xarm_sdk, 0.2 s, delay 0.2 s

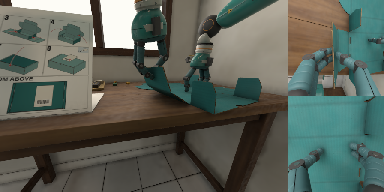R 524 -386 19, 14 0 -99, 11 -99 1, 69, tips 0 -42 145, 12 42 146, -12 48 145. L 459 -148 91, 30 -22 -93, 2 -97 24, 0, tips 0 6 143, 12 -12 145, -12 -8 146. Base. Head -18 16. Camera 176 -28 105, 91 -30 -27, -31 -95 0
right.set_servo_cartesian([523.8, -386.0, 19.4, 179.4, -7.8, 6.4])
right.set_gripper_position(467)
right.move_thumb(0.0, -41.8, 145.1)
right.move_index(11.5, 41.6, 146.5)
right.move_middle(-11.5, 47.5, 145.1)
left.set_servo_cartesian([458.7, -148.4, 91.5, 165.4, -16.4, 5.5])
left.set_gripper_position(0)
left.move_thumb(0.0, 5.7, 142.9)
left.move_index(11.5, -11.6, 144.8)
left.move_middle(-11.5, -8.2, 145.7)
base.move(0.0, 0.0, 0.0)
head.move(-18.1, 16.0)

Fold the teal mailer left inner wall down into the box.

right.set_servo_cartesian([521.7, -387.9, 5.2, 179.8, -7.4, 6.2])
right.set_gripper_position(457)
right.move_thumb(0.0, -42.9, 145.8)
right.move_index(11.5, 42.0, 146.5)
right.move_middle(-11.5, 41.5, 146.2)
left.set_servo_cartesian([465.2, -193.4, 126.7, 180.4, -16.3, 5.9])
left.move_thumb(0.0, -4.3, 137.9)
left.move_index(11.5, -6.5, 142.7)
left.move_middle(-11.5, 2.7, 141.6)
base.move(0.0, 0.1, 0.0)
